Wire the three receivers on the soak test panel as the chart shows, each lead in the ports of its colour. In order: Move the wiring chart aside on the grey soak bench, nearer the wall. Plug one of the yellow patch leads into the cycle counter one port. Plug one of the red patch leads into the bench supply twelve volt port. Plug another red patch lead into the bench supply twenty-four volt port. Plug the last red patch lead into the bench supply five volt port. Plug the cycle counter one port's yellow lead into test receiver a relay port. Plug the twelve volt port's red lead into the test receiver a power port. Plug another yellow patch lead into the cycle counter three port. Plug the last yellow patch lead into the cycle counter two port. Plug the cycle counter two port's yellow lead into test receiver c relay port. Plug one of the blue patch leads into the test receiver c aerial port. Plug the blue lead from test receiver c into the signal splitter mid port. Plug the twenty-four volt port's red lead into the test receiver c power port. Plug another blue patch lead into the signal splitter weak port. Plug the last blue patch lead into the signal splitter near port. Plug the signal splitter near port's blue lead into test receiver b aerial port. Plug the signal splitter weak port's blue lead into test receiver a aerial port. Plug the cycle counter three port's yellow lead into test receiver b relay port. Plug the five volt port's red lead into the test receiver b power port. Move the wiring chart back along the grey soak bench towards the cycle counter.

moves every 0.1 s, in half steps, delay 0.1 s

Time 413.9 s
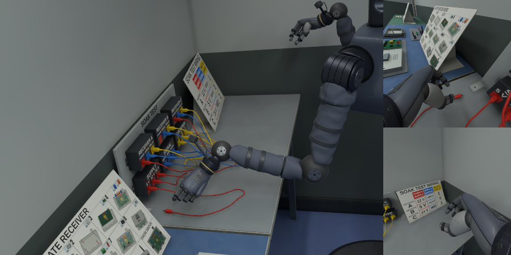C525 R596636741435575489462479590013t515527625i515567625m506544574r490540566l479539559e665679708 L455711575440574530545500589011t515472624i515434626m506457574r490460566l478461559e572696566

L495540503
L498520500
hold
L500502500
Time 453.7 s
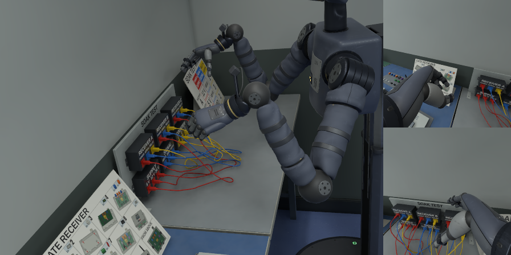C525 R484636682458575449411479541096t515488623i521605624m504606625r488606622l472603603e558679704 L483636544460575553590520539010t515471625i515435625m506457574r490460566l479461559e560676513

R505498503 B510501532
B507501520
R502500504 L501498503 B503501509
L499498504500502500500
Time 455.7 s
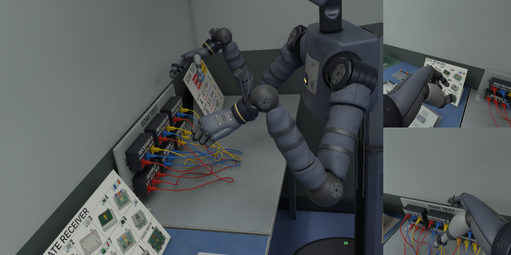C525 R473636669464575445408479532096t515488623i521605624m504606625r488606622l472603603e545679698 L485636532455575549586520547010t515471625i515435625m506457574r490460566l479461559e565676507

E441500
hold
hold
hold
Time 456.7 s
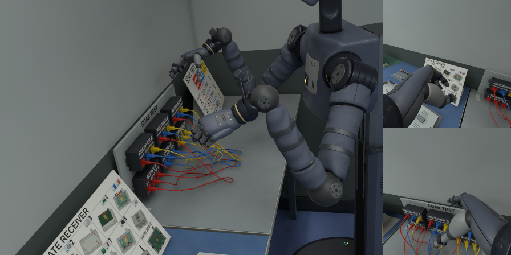C525 R473636671464575445408479532096t515488623i521604625m504606625r488606622l473602604e545679698 L485636532455575549586520547010t515471625i515435625m506457574r490460566l479461559e565676507

R501508597513500485500t500513500i500489500m500488500r500489500l500490504
R501506606515498484500t500511500i500488500m500488500r500489500l500489502e523458582
R501508606515498484500t500512500i500487500m500488500r500489500l500489501e528454584
R501508606517498485500t500513500m500488500r500489500l500495500e533450580
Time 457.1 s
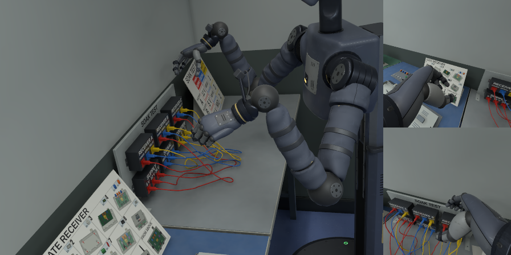C525 R474638690472582451406485530069t515504624i521586625m504590625r488591622l472588609e548673711 L485636532455575549586520547010t515471625i515435625m506457574r490460566l479461559e565676507

R501506606517498485500m500495500r500490500l500496500e535446574
R499506606517498485500t500503500m500495500r500495500l500497500
R498508605516498486500t500498500m500499500r500497500
R500508604516498486500t501506500i500496500m500497500
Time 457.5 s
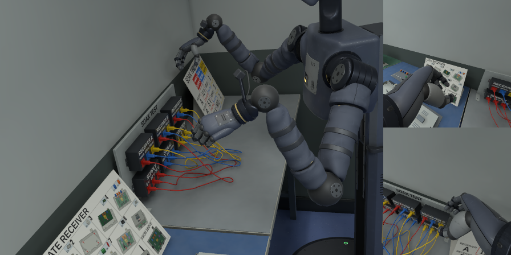C525 R474640714482590461404493527047t515516624i521577625m504579625r488578622l472580609e555662726 L485636532455575549586521547010t515471625i515435625m506457574r490460566l479461559e565676507

R500508604517498485500t500503500i500499500
R500508604517496485500t501508499i500496500m500497500
R500508604517496485500t500499500i500502500m500499500
R501508606517496485500
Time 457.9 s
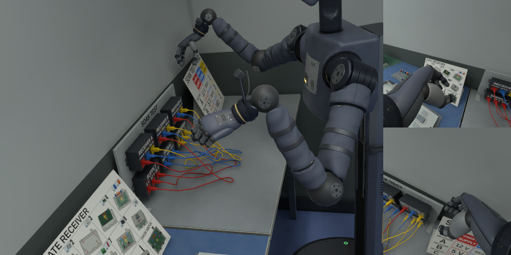C525 R474642736494596471403501524041t515519624i521574625m504576625r488577622l472579609e557652734 L485636532455575549586521547010t515471625i515435625m506457574r490460566l479461559e565676507

R501508606518496487500m500501500
R500510604518494487500
R498510605520494486500
R498510605520494486500
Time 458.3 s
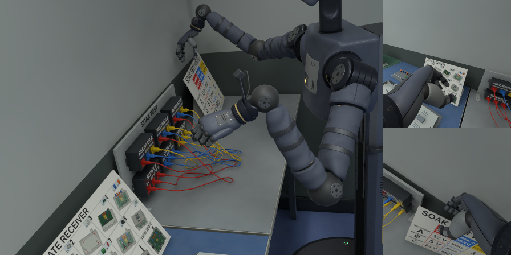C525 R475644760505598483402508520043t515518624i521576625m504576625r488577622l472579609e556640738 L485636532455575549586521547010t515471625i515435625m506457574r490460566l479461559e565676507

R498512600518494487500
R497518588514496491500
R497522570509498496500
R499528540505498497500
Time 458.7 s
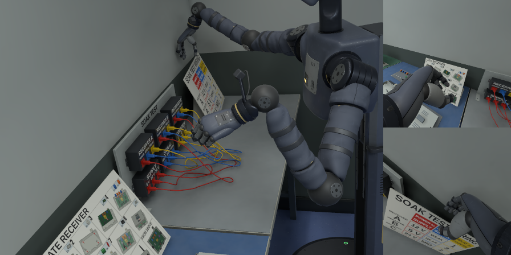C525 R475647781515599494403515518044t515518624i521576625m504576625r488577622l472579609e548627737 L485636532455575549586521547010t515471625i515435625m506457574r490460566l479461559e565676507

R498530514
R495522503
hold
R496502500m499502500
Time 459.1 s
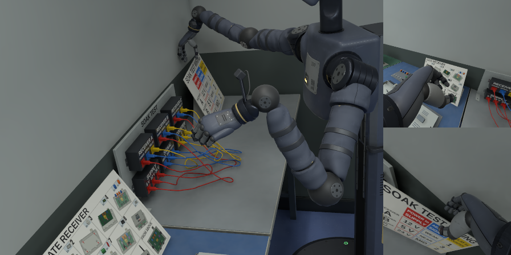C525 R476653787516599497403516517043t515518624i521576625m505575625r488577622l472579609e546625736 L486636532455575549586521547010t515471625i515435625m506457574r490460566l479461559e565676507

Rm499503500
Rt500504500i500496500m499497500r500495500l500496500
R496512497t500505500m500495500r500494500
R496524497t500505500i500496500r500494500l500496500
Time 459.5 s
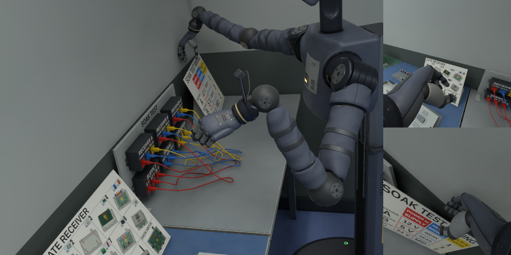C525 R476653787515599497403516517041t515518624i521575625m504574625r488576622l472578609e547626736 L486636532455575549586521547010t515471625i515435625m506457574r490460566l479461559e565676507

R501534497t500501500i501500500m501500500l500496500
R507540497t500506499i500497500m500499500
R509544496t500502500
R510544498t500507499i500496500m500497500
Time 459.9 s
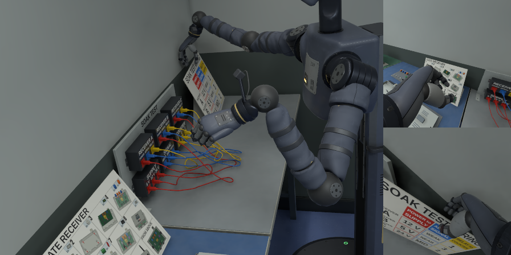C525 R476660787516599497403516517033t515523624i521572625m505571625r488570622l472573609e549631737 L485636532455575549586520547010t515471625i515435625m506457574r490460566l479461559e565676507

R508534498t500499500i500499500m499500500
R506522499
R504512498m500501500
hold
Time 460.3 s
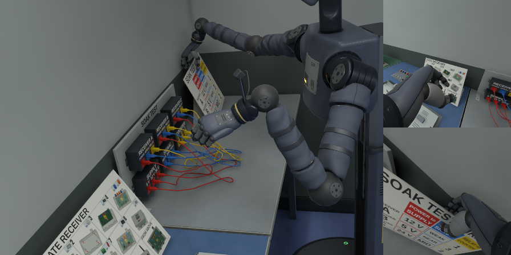C525 R478667786516599497403516517028t515526624i521569625m504569625r488570622l472572609e553636738 L485636532455575549586520547010t515471625i515435625m506457574r490460566l479461559e565676507

hold
Rt500503500i500496500m500496500r500495500l500496500
Rt500504500m500495500r500494500l500495500
Ri500496500m500495500r500494500l500495500
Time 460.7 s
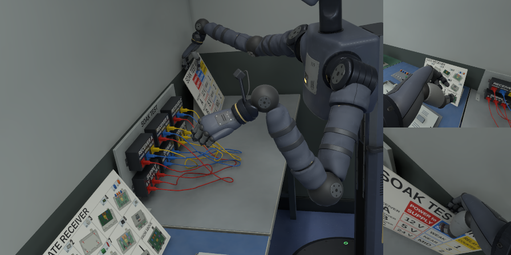C525 R478668786516599497403516517026t515526624i521567625m504567625r488568622l472570609e553636738 L485636532455575549586521547010t515471625i515435625m506457574r490460566l479461559e565676507

Rt500503500i500495500m500495500r500494500l500495500
Rt500503500m500495500r500494500l500495500
Rt500503500i500495500m500495500r500494500l500494500
Rt500503500i500495500m500495500r500494500l500494500
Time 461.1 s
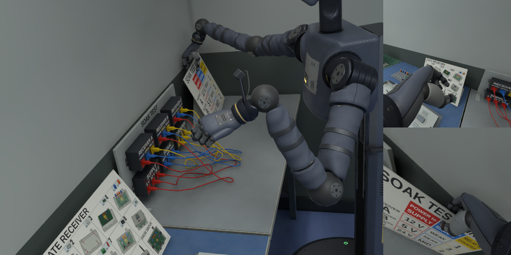C525 R478668786516599497403516517017t515530624i521562625m504561625r488560622l472563609e553636738 L485636532455575549586521547010t515471625i515435625m506457574r490460566l479461559e565676507

Rt500503500i500495500m500495500r500494500l500494500
Rt499504500i500495500m500495500r500494499l501494500
Rt499504500i500495500m500495500l501494500
Rt500504500i500495500m500495500r500499499
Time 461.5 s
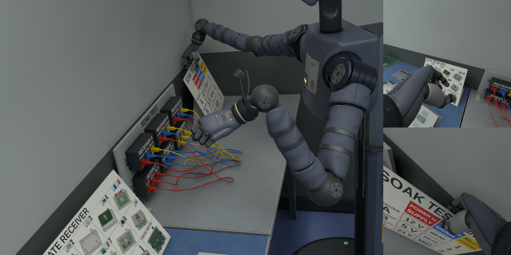C525 R478668786516599497403516517008t515533624i521557625m504556625r488554622l472557609e553636738 L485636532455575549586521547010t515471625i515435625m506457574r490460566l479461559e565676507

Rt500504500i500495500
Rt500501500i500499500m500499500
Rt501509497i500496498m500498498
Rt502518493i499492496m500496497r500499500l500498499
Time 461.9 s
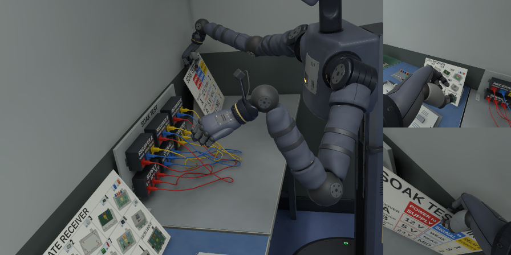C525 R478668786516599497403516517001t515535625i521552626m504552626r488553621l472554610e553636738 L485636532455575549586521547010t515471625i515435625m506457574r490460566l479461559e565676507

Rt503523490i499489494m500494496r500498499
Rl501497499
Ri499488495m501493497
Rt502521492
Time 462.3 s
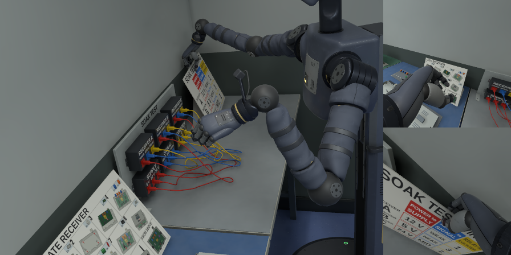C525 R478668786516599497403516517000t515539623i521551625m503551625r487552621l472553609e553636738 L485636532455575549586520547010t515471625i515435625m506457574r490460566l479461559e565676507

Rt502520492
hold
R504496498
R520490495
R542484491
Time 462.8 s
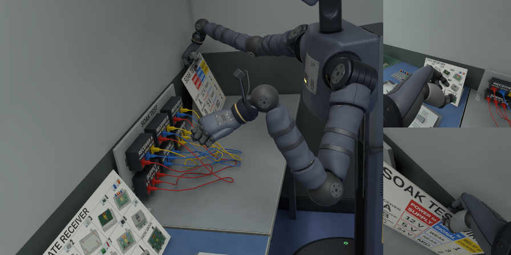C525 R478668786516599497403516517000t515538624i521551625m504551625r487552621l472553609e553636738 L485636532455575549586521547010t515471625i515435625m506457574r490460566l479461559e565676507

R558480488
R564478486
R553472486
R541462488
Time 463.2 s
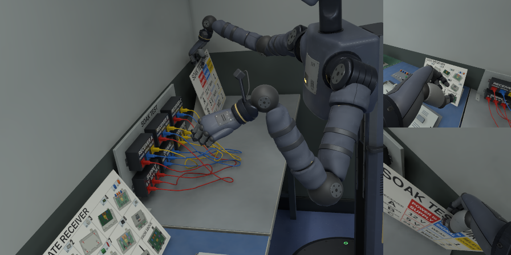C525 R489665784515599497403516517000t515538624i521551625m504551625r487552620l473551609e567639743 L485636532455575549586520547010t515471625i515435625m506457574r490460566l479461559e565676507

R546456481
R562456471
R579470465500502500500
R587486464
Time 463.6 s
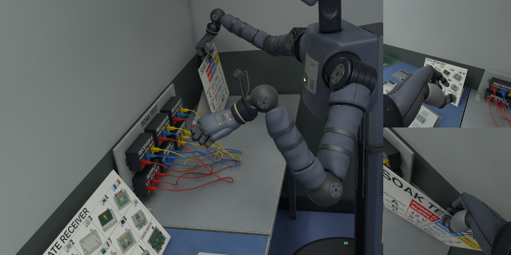C525 R499657780515599497403515517000t515538624i521551625m504551625r488551620l473551609e576642744 L485636532455575549586520547010t515471625i515435625m506457574r490460566l479461559e565676507

R590498462499502498500e544558481
R588498461498502496500e560540487
R586498457e574524492
R583500450499502498500e582518490
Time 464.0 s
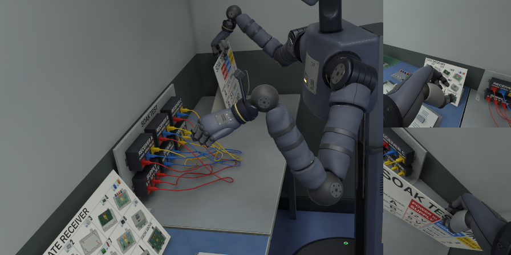C525 R518655772514599497403515519000t515538624i521551625m504551625r488551620l473551609e586654740 L485636532455575549586520547010t515471625i515435625m506457574r490460566l479461559e565676507

R572500437e583512488
R556502425e578504488
R531504415e569490492
R510504407497502499500e561476498
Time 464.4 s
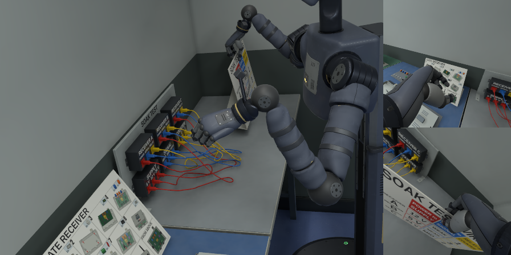C525 R533655759515599498403515521000t515538624i521551625m504551625r488551620l473551609e603657738 L485636532455575549586521547010t515471625i515435625m506457574r490460566l479461559e565676507

R492506402497502499500e539472504
R483506407e511482506
R482504424e494492507
R485504445
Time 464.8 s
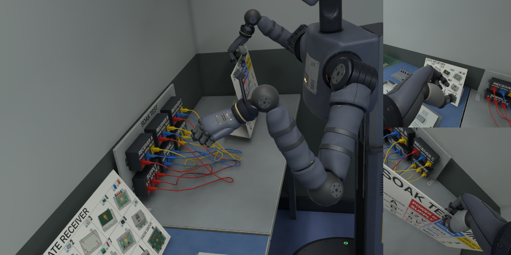C525 R534656742515599497404516521000t515538624i521551625m504551625r488551620l473551609e612653738 L485636532455575549586521547010t515471625i515435625m506457574r490460566l479461559e565676507

R490504460
R493500470
R496498482500502500500
hold
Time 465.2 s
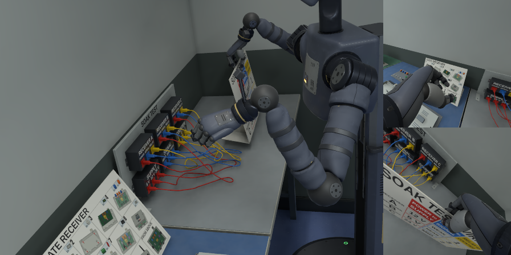C525 R531657730515599497404516521000t515538624i521551625m504551625r488551620l473551609e610652739 L485636532455575549586520547010t515471625i515435625m506457574r490460566l479461559e565676507

hold
hold
R497506504497502499500
R494514505500504500500
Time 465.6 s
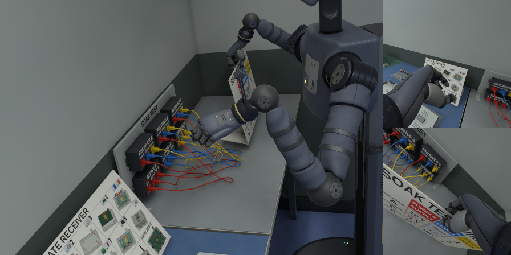C525 R530657729515599497404516522000t515538624i521551625m504551625r488551620l473551609e610652739 L485636532455575549586520547010t515471625i515435625m506457574r490460566l479461559e565676507

R490522507500506500500
R489528505500506500500
R495524503
R496516500500502500500
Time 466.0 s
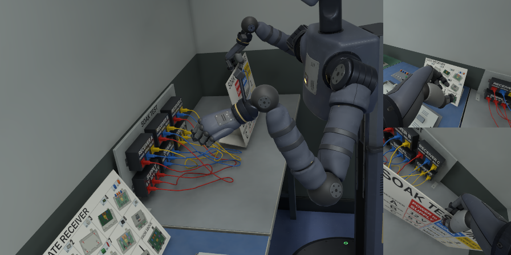C525 R528662731515599496405516526000t515538624i521551625m504551625r488551620l473551609e611653738 L485636532455575549586520547010t515471625i515435625m506457574r490460566l479461559e565676507

R486508504
R473508508
R464512512
R460514514
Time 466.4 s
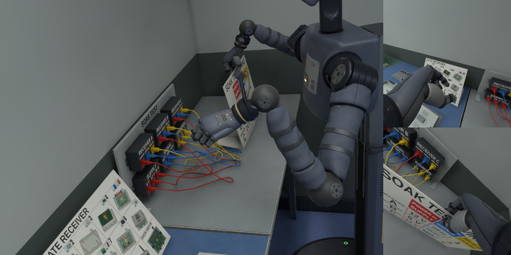C525 R525665732515599495405516527000t515538624i521551625m504551625r488551620l473551609e610652739 L486636532455575549586521547010t515471625i515435625m506457574r490460566l479461559e565676507

R464514512
R471512509
R481510507
R489508505
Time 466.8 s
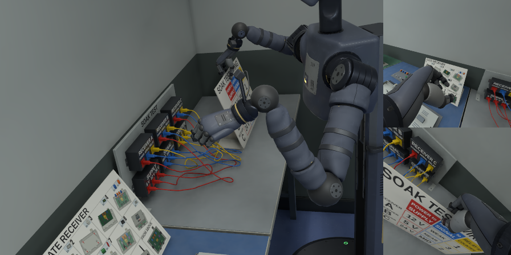C525 R517667734516599495405516526000t515538624i521551625m504551625r487552620l473552609e605649742 L485636532455575549586520547010t515471625i515435625m506457574r490460566l479461559e565676507

R495506503
hold
R502502499t501520492i499489495r501498500
hold
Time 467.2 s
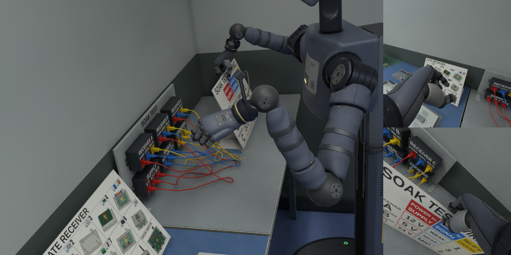C525 R515668735516599495405516526000t515538624i522551625m504551625r488552621l473552609e604648742 L485636532455575549586520547010t515471625i515435625m506457574r490460566l479461559e565676507

R502504499t500516494i499492497m500495498r500499499
R502504499t500505498i499497499m500498499r500500499l500499500
Rt500499500i499501500m500501500r499501500l500501500
Rt500498500i500502500m500502500r500502500l500502500
Rt500497500i500503500m500503500r500504500l500502500
Rt500496500i500504500m500504500r500505500l500502500
